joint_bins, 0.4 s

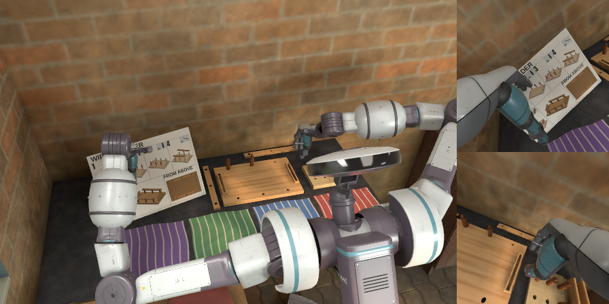R joints 151 50 -109 128 64 -66 92, 683 -87 151, 4 20 -98, 100 -5 3, 39, tips 22 27 153, 29 86 155, 6 87 154. L joints 41 75 32 109 77 -93 10, 594 613 247, 0 0 -100, -100 0 0, 119, tips 21 14 152, 30 -130 154, 6 -130 154. Torso joints 288. Base. Camera -582 509 1261, 76 -17 -63, -22 -97 -1

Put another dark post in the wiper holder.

126 136 134 134 133 107 101 69 128 129 128 128 125 128 128 127 128 128 128 128 128 128 128 128 255 128 128 128 128 128 128 128 128 128 128 128 128 128
